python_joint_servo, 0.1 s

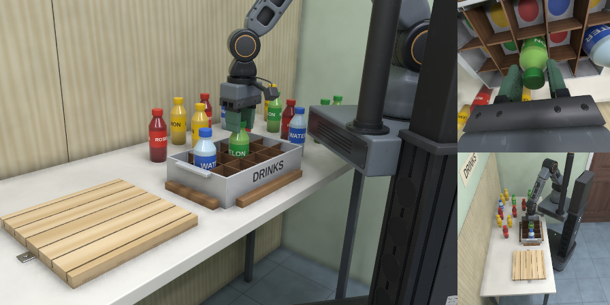R joints -83 30 116 -1 34 46, 112 401 139, 1 0 -100, -61 80 -1, 40. Torso joints 572. Base. Camera -778 630 388, 92 -21 -33, -21 -98 4
arm.servo_j([-1.445, 0.529, 2.028, -0.015, 0.587, 0.806])
arm.gripper.move(0.040)
torso.move(0.572)
base.move(0.000, 0.000, 0.000)

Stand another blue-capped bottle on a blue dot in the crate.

arm.servo_j([-1.445, 0.509, 2.029, -0.015, 0.606, 0.806])
